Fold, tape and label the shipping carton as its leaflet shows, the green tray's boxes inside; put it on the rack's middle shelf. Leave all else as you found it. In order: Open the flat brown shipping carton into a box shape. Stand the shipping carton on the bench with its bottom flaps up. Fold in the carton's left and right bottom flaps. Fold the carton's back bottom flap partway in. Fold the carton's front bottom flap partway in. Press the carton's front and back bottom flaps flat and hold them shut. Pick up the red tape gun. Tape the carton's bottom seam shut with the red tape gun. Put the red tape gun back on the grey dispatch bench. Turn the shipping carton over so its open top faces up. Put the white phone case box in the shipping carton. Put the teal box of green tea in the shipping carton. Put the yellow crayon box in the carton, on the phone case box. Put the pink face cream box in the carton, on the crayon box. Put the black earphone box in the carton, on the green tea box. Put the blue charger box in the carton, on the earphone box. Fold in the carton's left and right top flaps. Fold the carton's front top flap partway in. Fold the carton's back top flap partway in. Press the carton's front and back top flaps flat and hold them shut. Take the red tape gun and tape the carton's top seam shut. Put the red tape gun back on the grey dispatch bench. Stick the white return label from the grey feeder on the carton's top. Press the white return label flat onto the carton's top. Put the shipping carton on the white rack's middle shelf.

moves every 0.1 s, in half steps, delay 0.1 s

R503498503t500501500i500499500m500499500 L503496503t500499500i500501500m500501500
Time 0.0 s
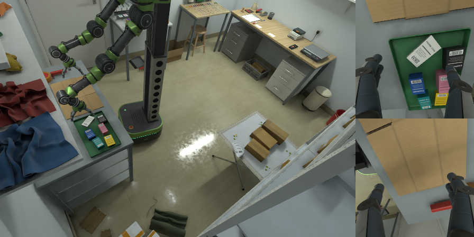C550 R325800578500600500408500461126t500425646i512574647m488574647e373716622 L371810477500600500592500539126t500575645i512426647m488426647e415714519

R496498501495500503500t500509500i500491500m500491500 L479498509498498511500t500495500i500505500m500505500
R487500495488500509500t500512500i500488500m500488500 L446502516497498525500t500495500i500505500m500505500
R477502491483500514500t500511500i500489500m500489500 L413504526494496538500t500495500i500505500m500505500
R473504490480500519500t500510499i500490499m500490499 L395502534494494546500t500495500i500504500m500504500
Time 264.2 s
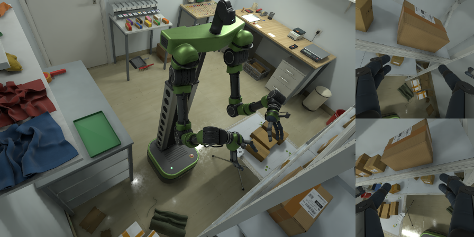C550 R618701357573555458434538435100t500441646i512558647m488558647e550749414 L666701392517555418417462458100t500559646i512442647m488442647e648750484

hold
hold
hold
hold
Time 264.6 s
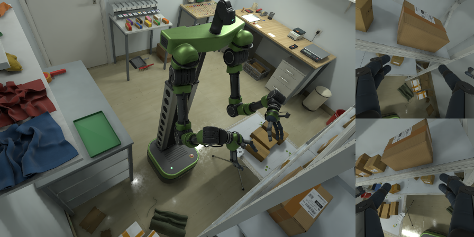C550 R618701357573555458434538435100t500441646i512558647m488558647e550749414 L666701392517555418417462458100t500559646i512442647m488442647e648750484

done
